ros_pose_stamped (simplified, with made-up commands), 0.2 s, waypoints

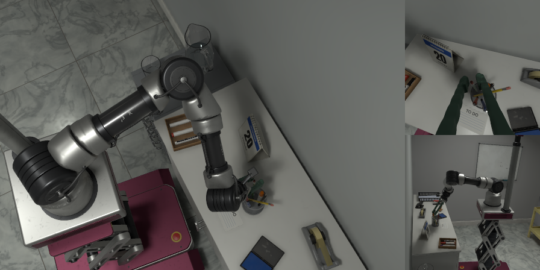R 567 -126 163, 51 24 -83, 54 -83 9, 17. Camera 330 -436 1561, 9 35 -93, 94 -35 -4
pose: {position: {x: 0.5665, y: -0.1255, z: 0.1632}, orientation: {x: -0.913, y: -0.285, z: -0.290, w: 0.039}}
gripper: {position: 0.0170}

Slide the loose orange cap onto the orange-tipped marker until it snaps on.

pose: {position: {x: 0.5636, y: -0.1274, z: 0.1789}, orientation: {x: -0.913, y: -0.284, z: -0.289, w: 0.042}}
